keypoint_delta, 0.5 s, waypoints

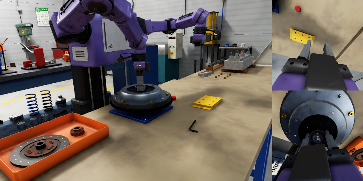R 9 243 899, 1 100 0, -2 0 -100, 51. L 338 144 1102, -1 100 0, 52 1 85, 46. Base. Camera 361, -1 28 96, 100 5 0

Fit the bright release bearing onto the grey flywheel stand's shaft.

R502480499497499521497499479 L419568463502500504497500496 B500500500
